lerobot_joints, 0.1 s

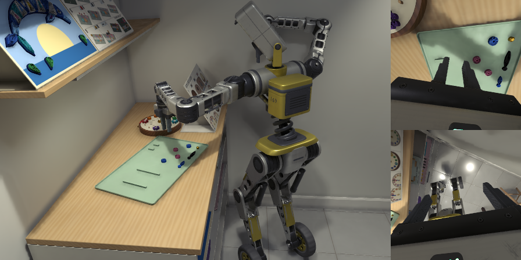R joints 137 46 -107 109 -54 98 -120, 359 -185 302, 0 0 -100, 0 -100 0, 110. L joints 95 114 -92 119 -90 93 -68, 235 499 97, 0 0 -100, -95 -31 0, 29. Torso joints 388. Base. Camera -1227 981 823, 82 -36 -44, -43 -90 -7
{"right_j1.pos": 137.3, "right_j2.pos": 46.0, "right_j3.pos": -106.5, "right_j4.pos": 108.6, "right_j5.pos": -53.9, "right_j6.pos": 97.7, "right_j7.pos": -119.8, "right_grip.pos": 100, "left_j1.pos": 94.7, "left_j2.pos": 114.4, "left_j3.pos": -92.2, "left_j4.pos": 118.6, "left_j5.pos": -90.5, "left_j6.pos": 92.5, "left_j7.pos": -67.6, "left_grip.pos": 26, "t1.pos": 388.1, "forward.pos": 0.0, "left.pos": 0.0, "turn_left.pos": 0.0}

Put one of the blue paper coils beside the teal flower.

{"right_j1.pos": 137.5, "right_j2.pos": 45.8, "right_j3.pos": -106.4, "right_j4.pos": 108.1, "right_j5.pos": -53.6, "right_j6.pos": 98.1, "right_j7.pos": -119.9, "right_grip.pos": 100, "left_j1.pos": 92.9, "left_j2.pos": 124.4, "left_j3.pos": -89.8, "left_j4.pos": 118.3, "left_j5.pos": -90.1, "left_j6.pos": 93.1, "left_j7.pos": -78.0, "left_grip.pos": 26, "t1.pos": 384.7, "forward.pos": -0.1, "left.pos": 0.0, "turn_left.pos": 0.0}
